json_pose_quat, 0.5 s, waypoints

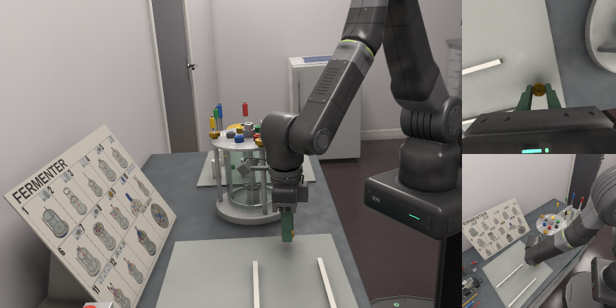R 535 35 47, 0 0 -100, -64 -77 0, 26. Base. Camera 985 719 512, -41 -85 -32, -89 46 -8
{"arm": {"position": [0.535, 0.035, 0.047], "rotation": [0.002, -0.941, 0.339, 0.000], "gripper": 0.026}, "base": [0.000, 0.000, 0.000]}

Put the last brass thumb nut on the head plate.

{"arm": {"position": [0.483, -0.038, 0.214], "rotation": [0.002, -0.995, 0.100, 0.000], "gripper": 0.022}}
